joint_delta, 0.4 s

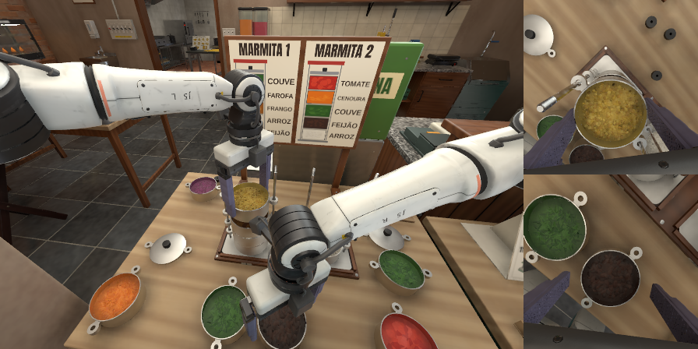R joints 101 19 -111 122 -90 69 -106, 311 -44 78, 0 0 -100, 45 -89 0, 128. L joints 109 9 -108 71 -68 83 -76, 522 32 195, 0 0 -100, 73 -68 0, 103. Torso joints 366. Base. Head 0 37. Camera 157 0 549, 80 0 -61, 0 -100 0

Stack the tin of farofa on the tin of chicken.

R500500500499500500499500 L476501490508482474506490 B500500500
